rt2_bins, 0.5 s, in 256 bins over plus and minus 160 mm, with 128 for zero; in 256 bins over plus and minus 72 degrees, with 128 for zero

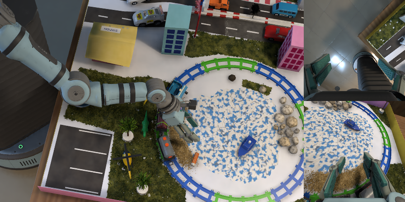R 415 -689 72, 31 -56 -77, -68 -69 23, 50. L 553 212 219, 0 0 -100, 0 -100 0, 120. Camera -81 -1031 1653, 26 29 -92, 81 -58 4

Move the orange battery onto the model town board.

0 108 97 158 141 115 111 123 128 128 128 128 128 128 0
